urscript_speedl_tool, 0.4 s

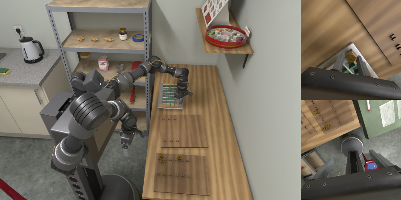R -111 937 711, 0 100 0, -25 0 -97, 110. L 237 1207 1344, 0 100 -1, -81 0 -58, 36. Base. Camera 1268, -1 66 75, 100 1 0

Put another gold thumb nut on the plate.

speedl(in_tool([0.000, 0.000, 0.000, 0.00, 0.00, 0.00]), a=5) # right
rq_move(0) # right
speedl(in_tool([0.010, 0.010, -0.079, 0.00, 0.00, -0.01]), a=5) # left
rq_move(171) # left
set_base([0.000, 0.000, 0.000])
